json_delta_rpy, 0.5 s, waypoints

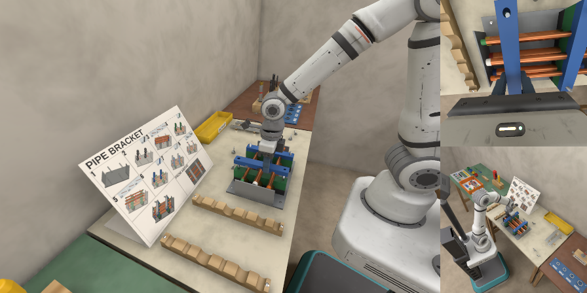R 423 139 111, 0 0 -100, 25 -97 0, 30. Base. Camera 185 661 558, 55 -63 -54, -77 -64 -4

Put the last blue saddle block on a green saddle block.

{"arm": {"position": {"x": 0.5, "y": 0.1, "z": -30.6}, "rotation": {"roll": 0.0, "pitch": -0.1, "yaw": 0.0}, "grip": 0.00}, "base": {"forward": -0.1, "left": 0.0, "turn_left": 0.0}}
